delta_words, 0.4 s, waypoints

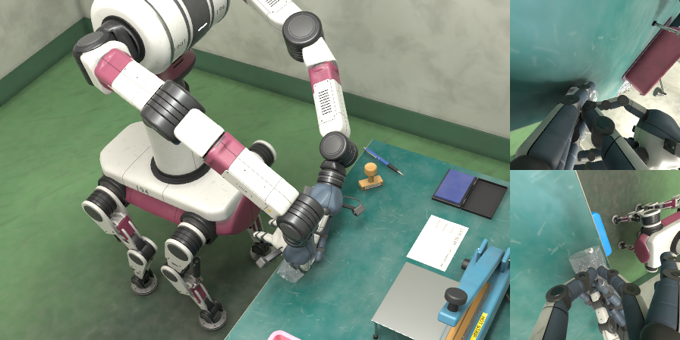R -64 1228 983, -13 94 31, -61 -33 72, 0, tips 0 -6 146, 23 95 135, 0 10 150, -23 95 135. L -19 1229 1013, -35 53 -77, 23 -75 -62, 0, tips 0 -16 146, 23 -9 155, 0 -25 158, -23 -9 156. Camera 1268, -8 69 72, 99 12 0

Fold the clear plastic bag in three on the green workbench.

R right 0 tipaway 0t500504499i500499500m500487495r500500500 L right 2 up 6 near 1 tipaway 0t500481488i500500500m500510499r500500500
